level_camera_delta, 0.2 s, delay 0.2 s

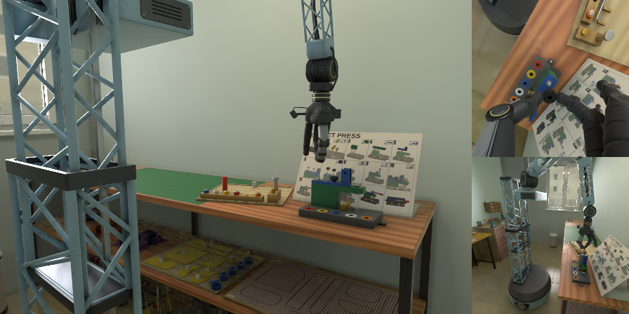R 281 132 1102, 0 100 4, 5 -4 100, 22, tips 0 -25 175, 30 94 176, 0 20 178, -30 97 176. Base. Camera 332, 0 12 99, 100 1 0

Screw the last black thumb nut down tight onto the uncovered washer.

R500540501500500499485t500511496i500501499m500483493r500500500 B500500500
